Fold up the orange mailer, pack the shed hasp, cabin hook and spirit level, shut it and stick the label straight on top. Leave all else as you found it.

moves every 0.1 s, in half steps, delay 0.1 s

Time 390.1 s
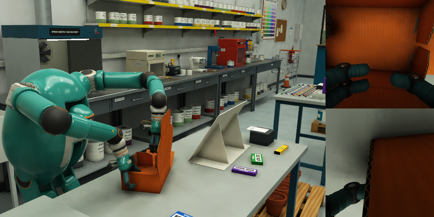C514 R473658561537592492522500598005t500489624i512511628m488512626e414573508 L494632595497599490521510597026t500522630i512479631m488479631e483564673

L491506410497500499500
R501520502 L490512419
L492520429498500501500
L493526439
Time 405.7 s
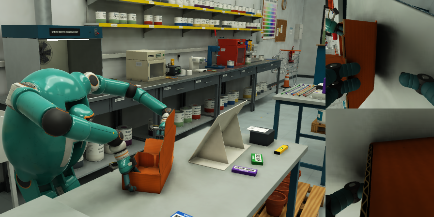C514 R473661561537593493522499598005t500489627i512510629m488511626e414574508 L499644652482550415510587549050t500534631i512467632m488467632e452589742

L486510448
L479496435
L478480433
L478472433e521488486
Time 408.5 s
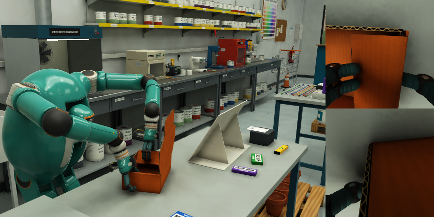C514 R473661561537593493522499598005t500489627i512510629m488511626e415575508 L486648613495598480520521596050t500534631i512466632m488466632e482570696

hold
Lt500496499i500504499m500504499
L500506500503500497500
L500508500504498494500e500492489
L499508498506498494500
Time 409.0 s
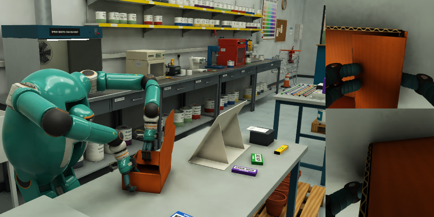C514 R473661561537593493522499598005t500489627i512510629m488511626e415574508 L486648613497598481520519596046t500532630i512469631m488469631e482570696

L500508500506500494500t500498499i500502499m500502499
L500510500506500494500i500502499
L502508499504500492500t500495499i500505499m500505499
L500508500504500492500
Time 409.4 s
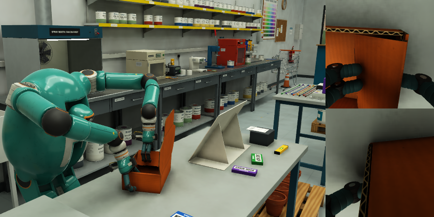C514 R473661561537593493522499598005t500489627i512510629m488511626e414574508 L486649614502599485520514597043t500531629i512470630m488471630e482569693

L500508500504500494500t500495499i500505499
L502508499504498494500m500503499
L502510499504498492500t500495499i500504499m500503499
L500510500504500492500t500495499m500503499
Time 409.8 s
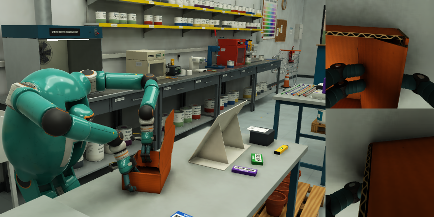C514 R473661561537593493522499598005t500488627i512510629m488511626e414574508 L486651614508599488520510597036t500528628i512474630m488475630e482568692

L500508500504500492500t500495499i500504499m500503499
L502508499504500492500t500494499i500504499m500503499
L502508499504500492500i500505499m500503499
L502508499504500492500t500494500i500505500m500503500
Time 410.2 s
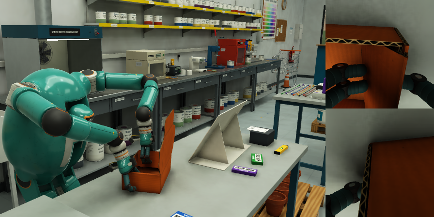C514 R473661561537593493522499598005t500488628i512510628m488511626e414574508 L486652615514599491520506598030t500524628i512476629m488478628e482569690

L503508501501500491500t500494499i500505500m500504500
L501508502501500491500t500493499i500505500m500504500
L501510502502500493500t500493498i500506499m500505499
L503510501502500493500t500493498i500507498m500505498
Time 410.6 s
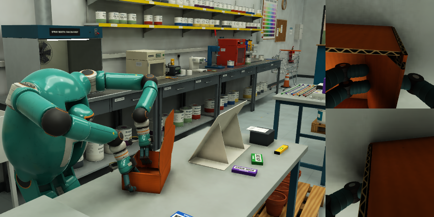C514 R473661561537593493522499598005t500488628i512510628m488511626e414574508 L486653616520598492520504598024t500521628i512479629m488481629e482569689

L503510503501500491500t500492498i500508498m500506498
L501510504501500491500t500492498m500506498
L501510504501500491500t500492498i500508498m500507498
L502510506501500491500t500492498i500508498m500507497
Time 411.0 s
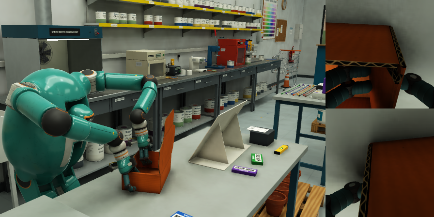C514 R473661561537593493522499598005t500488627i512510629m488511626e414574508 L486654616526596493520502598019t500518627i512482629m488484628e482570689

L502512506499500492500t500491498i500508498m500508497
L504510505499500492500t500491498i500508498m500508497
L502510506500500494500t500491497i500508497m500509496
L502510506500500494500t500491497i500509498m500510496
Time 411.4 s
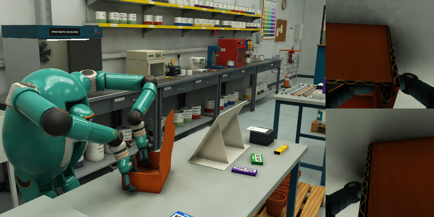C514 R473661561537593493522499598005t500489627i512510628m488511626e414574508 L487655618533594492520501598012t500514627i512485629m488486628e482571689

L502512506502500493500t500491497i500509497m500511495
L502510506501500496500t500491496i500509497m500511494
Lt500490496i500509497m500511494
Lt500490496i500509497m500512494
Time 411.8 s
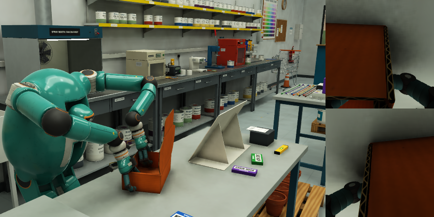C514 R473661561537593493522499598005t500489627i512510628m488511626e414574508 L487655618536593492520501598006t500512627i512488628m488489628e482571689

hold
Lt500489495i500510496m500513492
hold
Lt500488494i500511496m500514491
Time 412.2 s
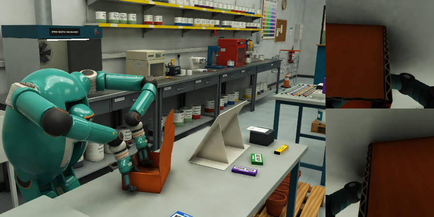C514 R473661561537593493522499598005t500489627i512510629m488511626e414574508 L487655618536593492520501598004t500511627i512490629m488490628e482571689

hold
Lt500487494i500511495m500515490
L502510499
L502516499502500499500
L503518501
L503520501
L503518501
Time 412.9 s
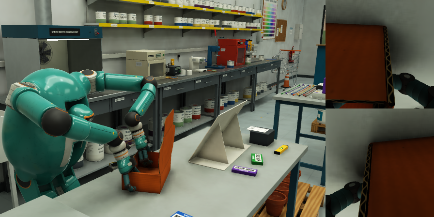C514 R473661561537593493522499598005t500489627i512510629m488511626e414574508 L487656618537592492520500598004t500511628i512490629m488490627e482572689

L501514502
L501514502
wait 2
L501516502
L501518502t500486492i500509496
L501520502
Lt500484489i500512494m500511496
